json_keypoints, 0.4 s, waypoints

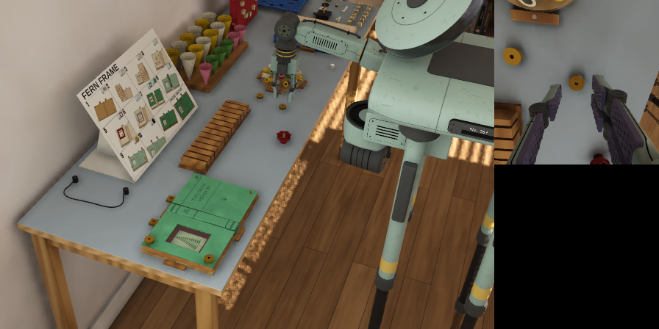R 578 -367 58, 0 0 -100, -100 -9 0, 38. Base. Camera 32 1347 1220, 28 -72 -63, -93 -38 1
{"arm": {"points": [578.8, -367.4, 178.4, 607.3, -364.3, 58.3, 549.4, -369.8, 58.5]}, "base": [0.0, 0.0, 0.000]}

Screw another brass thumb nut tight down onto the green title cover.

{"arm": {"points": [578.3, -366.3, 141.0, 607.0, -363.2, 21.0, 549.2, -368.5, 21.0]}}
